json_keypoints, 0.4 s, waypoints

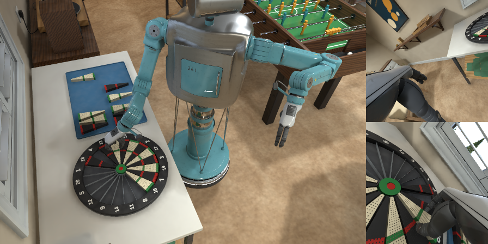R 508 -295 46, -8 -7 -99, 65 -76 0, 20, tips 16 22 124, 15 69 125, 6 45 62. L 353 399 271, 0 0 -100, -100 0 0, 96, tips 15 12 123, 21 -106 124, 4 -106 125. Base. Camera 1184 243 1149, -64 -20 -74, -32 95 3
{"right": {"points": [517.5, -286.7, 165.2, 494.6, -280.0, 45.8, 520.6, -310.6, 45.9], "thumb": [15.5, 21.8, 124.1], "index": [15.2, 68.9, 125.2], "middle": [6.5, 45.1, 62.2]}, "left": {"points": [352.6, 399.4, 391.1, 294.6, 399.4, 271.1, 410.6, 399.3, 271.1], "thumb": [15.1, 12.0, 123.1], "index": [21.2, -105.7, 124.2], "middle": [4.1, -106.2, 125.3]}, "base": [0.0, 0.0, 0.000]}

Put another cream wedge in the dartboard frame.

{"right": {"points": [503.5, -302.0, 187.9, 480.0, -293.1, 68.7, 505.6, -326.8, 68.7], "thumb": [15.5, 21.0, 124.1], "index": [15.2, 72.3, 126.2], "middle": [6.5, 44.1, 65.2]}, "left": {"points": [352.9, 399.2, 391.1, 294.8, 399.3, 271.1, 410.8, 399.2, 271.1]}}
